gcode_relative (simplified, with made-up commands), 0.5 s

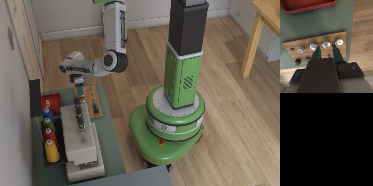R 551 8 782, 0 0 -100, -8 -100 0, 40. Base. Camera 709 1486 2128, -24 -69 -69, -94 33 0

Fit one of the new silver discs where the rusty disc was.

G91 G1 X-0.7 Y0.7 Z-9.1
